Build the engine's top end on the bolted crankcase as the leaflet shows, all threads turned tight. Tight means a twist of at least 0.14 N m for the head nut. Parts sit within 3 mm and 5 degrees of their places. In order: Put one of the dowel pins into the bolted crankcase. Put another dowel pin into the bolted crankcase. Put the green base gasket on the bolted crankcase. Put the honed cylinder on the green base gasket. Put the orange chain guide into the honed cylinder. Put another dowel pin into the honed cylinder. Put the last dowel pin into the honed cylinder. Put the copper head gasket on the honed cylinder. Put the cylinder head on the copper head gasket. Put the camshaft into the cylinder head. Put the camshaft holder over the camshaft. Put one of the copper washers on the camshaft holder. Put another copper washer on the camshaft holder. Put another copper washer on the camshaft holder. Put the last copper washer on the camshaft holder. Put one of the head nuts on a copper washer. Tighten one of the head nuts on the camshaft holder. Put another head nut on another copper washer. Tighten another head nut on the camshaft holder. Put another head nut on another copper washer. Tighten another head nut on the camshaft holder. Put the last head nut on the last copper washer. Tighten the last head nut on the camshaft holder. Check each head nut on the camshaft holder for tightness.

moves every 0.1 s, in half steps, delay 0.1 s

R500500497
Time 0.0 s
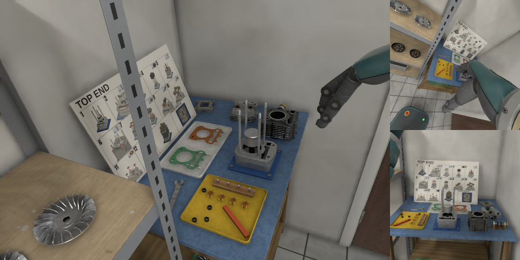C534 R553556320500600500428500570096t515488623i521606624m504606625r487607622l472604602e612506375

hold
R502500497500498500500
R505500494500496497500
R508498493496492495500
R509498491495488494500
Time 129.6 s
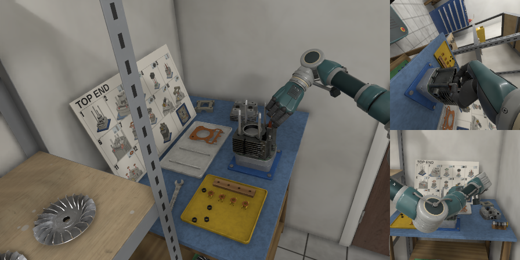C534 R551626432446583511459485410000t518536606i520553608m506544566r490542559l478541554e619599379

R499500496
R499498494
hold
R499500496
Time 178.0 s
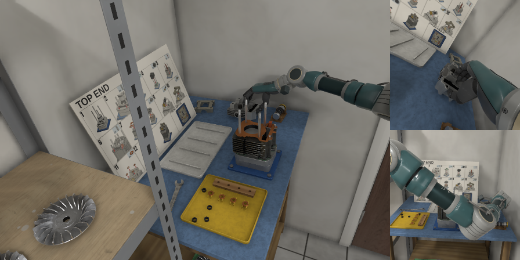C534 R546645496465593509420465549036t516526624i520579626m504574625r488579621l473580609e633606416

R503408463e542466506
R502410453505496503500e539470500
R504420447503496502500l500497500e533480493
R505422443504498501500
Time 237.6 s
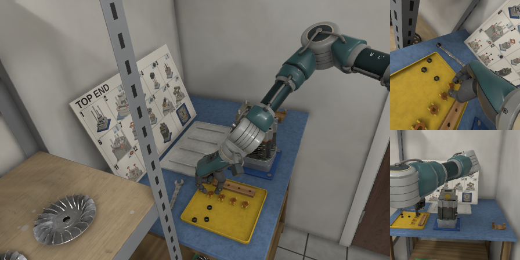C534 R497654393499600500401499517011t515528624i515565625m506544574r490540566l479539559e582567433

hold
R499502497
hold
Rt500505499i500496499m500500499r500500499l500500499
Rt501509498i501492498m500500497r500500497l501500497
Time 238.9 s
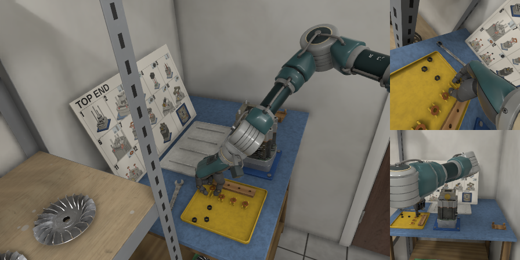C534 R497655393499600500401499517008t515531624i515562625m506544569r490541561l479540555e581568433

Rl500500501
Rt500504500i500496500m500500503r500499503l500500503
Rt500504500i500495500
Rt500499500
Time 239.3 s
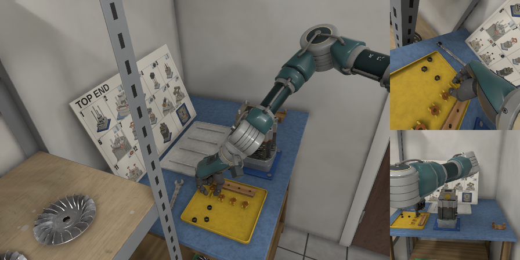C534 R497655393499600500401499517005t515532624i515560625m506544573r491540565l479539559e581568433

Rt500501500i500499500
Rm500500499r499501499l500500499
R502498497i500500499
R502486497m500500498
R501472498500498500500r500500499l501500499e503476499
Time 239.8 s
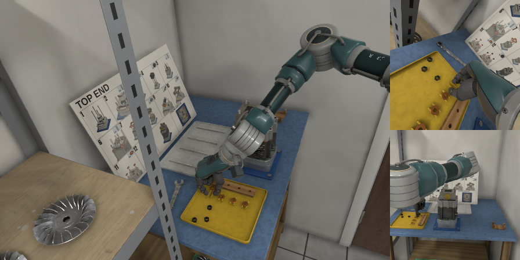C534 R497655393499600500401499517005t515532625i515560626m506544573r490541565l478539559e581568433

R503456499500490500500t500502500i500498500
R506444502500480500500i500499500
R518424512500468500500t500502500m500500502r500500502l500500501e550464519
R531404523501458498500t500505500i500496501e571456523
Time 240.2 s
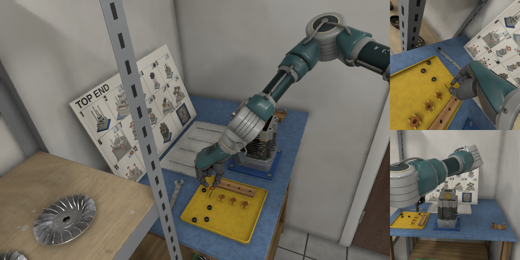C534 R498645394499600500400499507002t515534625i516558625m506544572r490540564l479539558e584561433

R541398532501452498500t500505500
R548402537498450499500t500505500i501495500
R553408540498452499500t500505500i501494499
R544432534498462499500t500502499m500500499r500500499
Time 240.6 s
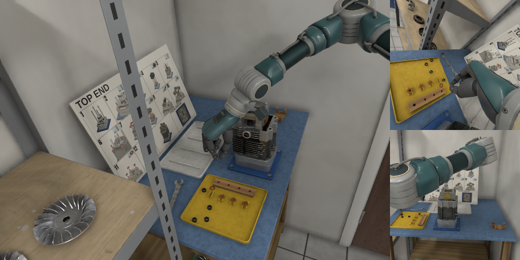C534 R507624401499600500404499472000t515540625i516554626m506544574r490540566l479539559e601553438

R523468516t500502499i500496499l500500499
Rt500502499r500500498
Rm500500499
R501500496500500500500
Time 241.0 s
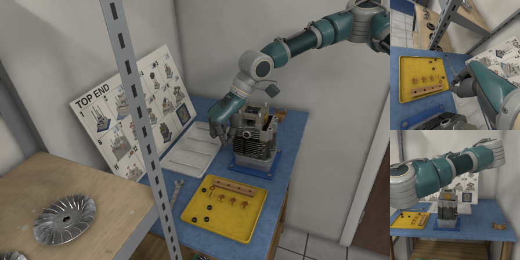C534 R511618405499600500408499461000t515540625i516552626m506544573r490540565l478539559e610554441

hold
hold
Rt500502500i500499500
Rt500493502i499510502
Rt500479503i498530503
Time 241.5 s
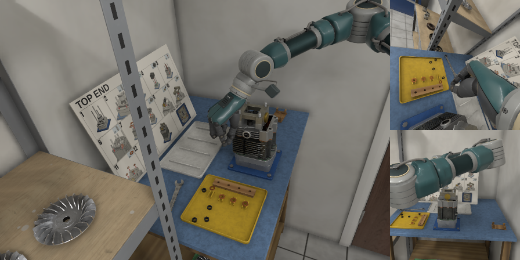C534 R511618405499600499408499461000t515540625i516552626m506544573r490540564l478539559e610554441

Rt500461501i498543500m500500501r500500501
Rt501458498i500542497l501500501
Rt501469496r500500502
Rt500483496i501515496m500500501r500500501
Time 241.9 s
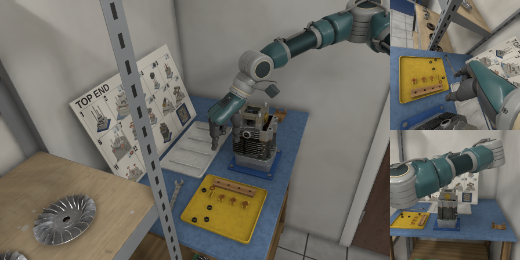C534 R511618405499600499408499461047t515505627i515590628m506544573r490540565l478539559e610554441

Ri500507498
hold
hold
R498512496500510500500t500508501i500495501
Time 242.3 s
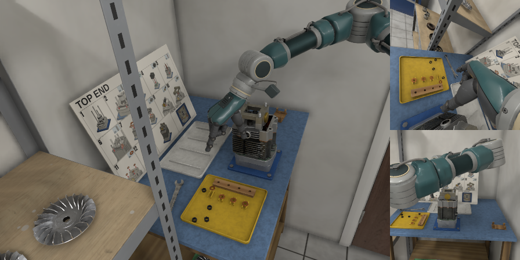C534 R511618405499600499408499461070t515489623i515603625m506544574r490540566l479539559e610554441

R493526496502520501500t500513501i500489501
R491534496501526503500t500514500i500488501
R492534497501526503500t500512494i500491499
R492534497502526501500t500512488i500491491e489518502
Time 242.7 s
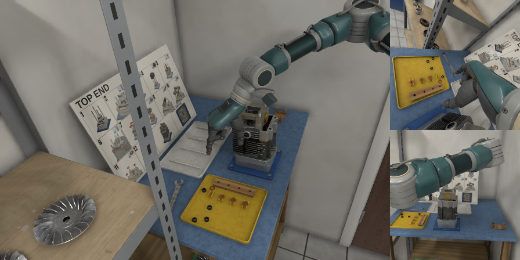C534 R510622405498600500404498472054t515500624i515594626m506544574r490540566l479539559e608554440

R492532497502526501500t500511484i500488484
R492532497501526503500t501510488i501489484
R492532497501526503500t501511493i501491490
R492534497502526501500t501510497i501490496
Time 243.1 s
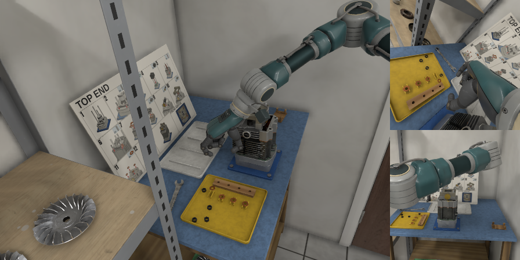C534 R508630405497600500400497491031t516515609i516579611m506544574r490540566l479539559e605557440

R491534496502526501500t501505499i501493499
R491532496501526503500t500501500i501495500
R492532497501526503500i501496500
R494532498500526500500
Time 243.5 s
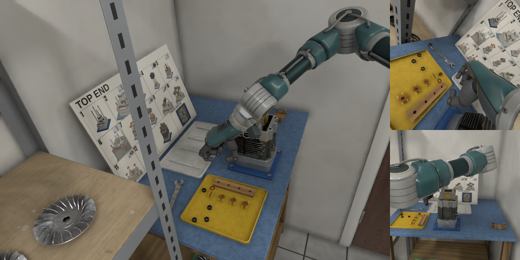C534 R506637405497600501401497510018t517523607i517570607m506544574r490540566l479539559e600561440

R492532497500526500500t500503499e473518494
R492532497501526503500t501505499e469518492
R492534497501526503500t500502499i500498499
R492534497502526501500t500505499i500494498m500500497r500500498l500500498
